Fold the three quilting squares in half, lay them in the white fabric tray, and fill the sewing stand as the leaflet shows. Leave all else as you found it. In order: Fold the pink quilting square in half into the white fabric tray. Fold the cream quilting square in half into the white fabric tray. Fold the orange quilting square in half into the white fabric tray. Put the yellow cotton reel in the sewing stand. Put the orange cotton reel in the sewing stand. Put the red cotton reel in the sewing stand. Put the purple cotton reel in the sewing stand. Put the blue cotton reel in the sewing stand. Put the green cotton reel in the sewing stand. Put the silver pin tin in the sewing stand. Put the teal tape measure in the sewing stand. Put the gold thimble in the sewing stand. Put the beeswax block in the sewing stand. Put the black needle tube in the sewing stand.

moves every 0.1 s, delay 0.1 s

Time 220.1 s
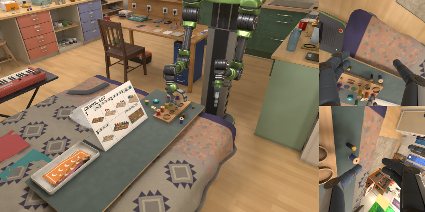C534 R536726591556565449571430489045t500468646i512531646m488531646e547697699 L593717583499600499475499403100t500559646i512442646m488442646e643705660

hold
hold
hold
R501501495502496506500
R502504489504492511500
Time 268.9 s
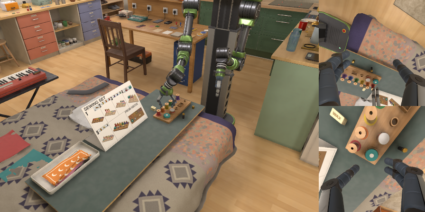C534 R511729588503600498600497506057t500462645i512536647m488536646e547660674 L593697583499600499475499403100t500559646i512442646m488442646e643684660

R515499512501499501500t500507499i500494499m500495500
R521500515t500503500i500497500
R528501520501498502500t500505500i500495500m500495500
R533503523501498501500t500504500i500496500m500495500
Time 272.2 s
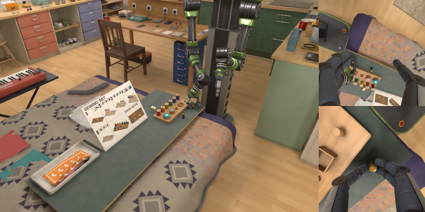C534 R562756622502600500598498518013t500484644i512515646m488514646e566682709 L593697583499600499475499403100t500559646i512442646m488442646e642684660

Rt500511496i500490497m500490497
Rt500519491i500485493m500485494
Rt500515493i500488495m500488495
Rt500512495i500489496m500490496
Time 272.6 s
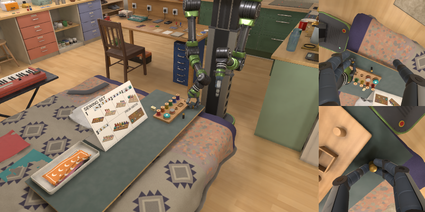C534 R562756622502600500598498518007t500487643i512512646m488512646e566682709 L593697583499600499475499403100t500559646i512442646m488442646e642684660

Rt500510497i500491497m500491497
Rt500509497m500492497
R500498501t500508497i500492497m500493497
R500495501t500507498i500493498m500494498
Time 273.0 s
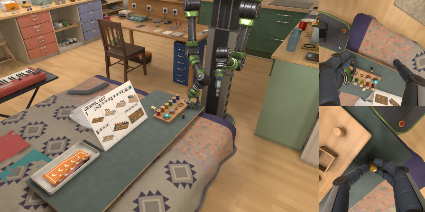C534 R562756622502600500598498518008t500487644i512512646m488512646e566682709 L593697583499600499475499403100t500559646i512442646m488442646e642684660

R500490501t500506498i500494498m500495498
R500486501t500505498
R499483501t500504498i500496498m500496498
R499481502t500503499m500497499
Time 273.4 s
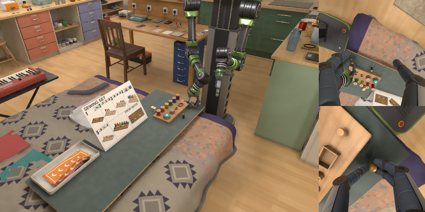C534 R562753622502600500598498518009t500486644i512512646m488512646e566682710 L593697583499600499475499403100t500559646i512442646m488442646e642684660

R496479504501502499500i500497499
R494479507501506497500t500505498i500496498
R490481510501509496500t500506498m500496499
R487484513501511495500i500495499
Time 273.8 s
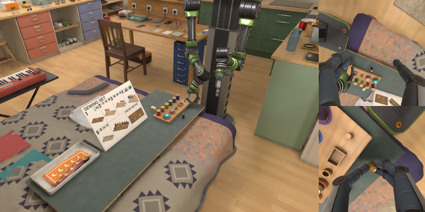C534 R561746624503600501599497514009t500486644i512512646m488512646e565682711 L593697583499600500475499403100t500559646i512442646m488442646e642684660

R485488515501510496500t500506498i500495498m500495498
R484493516i500494498
R483497516500503499500
R482499517
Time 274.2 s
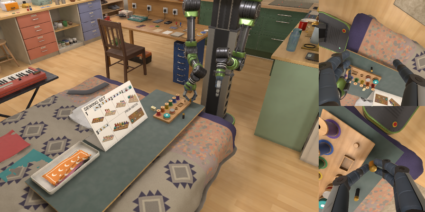C534 R556743628508600501600492505009t500486644i512513646m488512646e564683714 L593697583499600500475499403100t500559646i512442646m488442646e642684660

R482500516
R484500515
R486501513
R489501511t500505499i500495499m500496499
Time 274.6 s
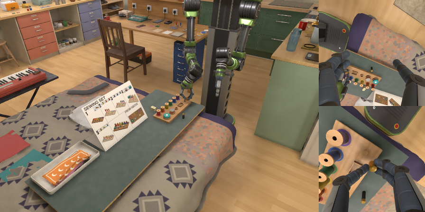C534 R550743633508600501600492504009t500486644i512513646m488512646e562684719 L593697583499600499475499403100t500559646i512442646m488442646e642684660

R492501507
hold
Rt500504499i500496499m500497499
Rt500502499i500497499m500498499
